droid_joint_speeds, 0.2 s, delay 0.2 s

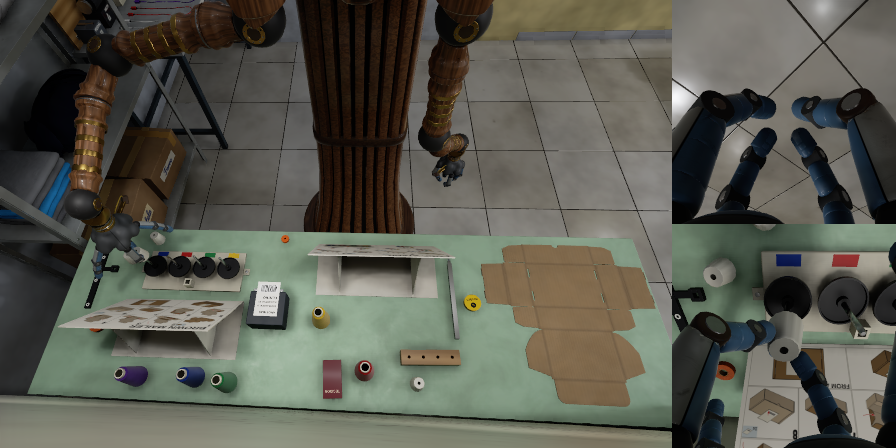R joints 94 79 -110 93 74 -69 -41, 489 -719 933, 4 -6 -100, 70 71 -1, 29, tips 0 -25 179, 123 0 173, 0 24 179, -123 0 173. L joints 91 -1 50 50 1 -50 -51, -178 441 426, 0 0 -100, 0 -100 0, 30, tips 0 24 178, 25 0 179, 0 -25 179, -25 0 179. Torso joints 474. Base. Camera 908 17 1975, -46 -7 -89, -6 100 -5

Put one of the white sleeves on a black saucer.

[-0.06, -0.16, -0.09, -0.20, -0.10, 0.13, -0.06, 0.93, 0.000, 0.008, -0.007, -0.012, 0.000, 0.006, -0.002, -0.009, -0.005, 0.012, 0.000, 0.007, -0.01, -0.01, -0.01, 0.01, 0.01, -0.01, 0.01, 0.85, 0.000, 0.000, 0.000, 0.000, 0.000, 0.000, 0.000, 0.000, 0.000, 0.000, 0.000, 0.000, -0.003, 0.000, 0.000, 0.00]
